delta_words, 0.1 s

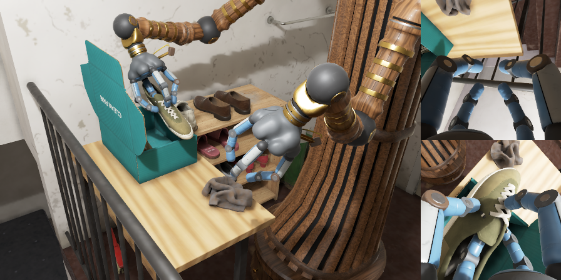R -152 552 1158, 43 83 -37, -81 17 -57, 46, tips 0 -38 176, 43 1 176, -2 28 175, 3 0 172. L 82 520 757, -54 82 17, 69 55 -47, 44, tips 0 32 179, 32 0 179, 0 -32 179, -32 0 179. Base. Camera 777, 1 51 86, 100 -1 0

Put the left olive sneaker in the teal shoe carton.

R left 25 up 1 away 42 tipaway 1 tipright 1 close 15t499517492i476501490m504475485r514500490 L left 25 up 8 away 20 tipnear 1 cw 9 tipleft 2 open 1t500500500i500500500m500500500r500500500 B500500500
